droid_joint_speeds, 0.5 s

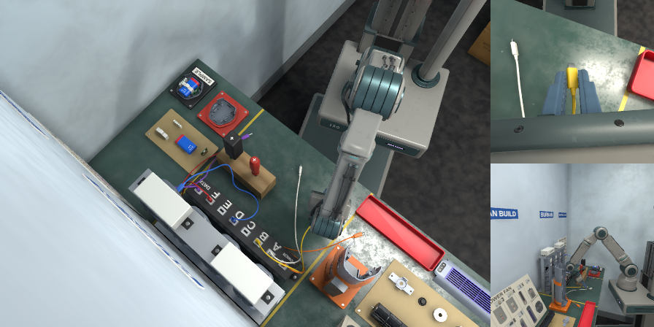R joints 2 36 2 111 -3 70 -4, 406 -10 102, -59 -4 -80, -10 100 2, 13. Torso joints 465. Camera 804 -52 1351, -30 -17 -94, -37 93 -5

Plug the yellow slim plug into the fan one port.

[-0.05, -0.22, 0.06, 0.16, -0.36, -0.09, -0.36, 0.93, 0.000]
